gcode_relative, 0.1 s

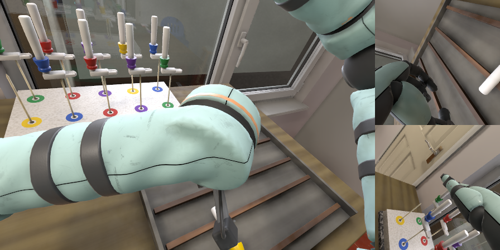R 584 -48 294, 16 17 -97, 67 70 24, 25, tips 47 87 63, 22 121 81, 3 129 86. L 404 -226 104, 27 2 -96, -5 100 1, 19, tips 13 -18 90, 14 -61 91, 5 -37 62. Base. Head -29 20. Camera 281 -46 383, 63 -45 -64, -44 -88 18

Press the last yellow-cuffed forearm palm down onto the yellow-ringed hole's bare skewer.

T1 G91 G1 X0.0 Y0.0 Z0.0 A0.0 B0.0 C0.0 S24.9
T2 G91 G1 X-24.2 Y-3.3 Z-2.2 A0.1 B3.0 C0.1 S18.6
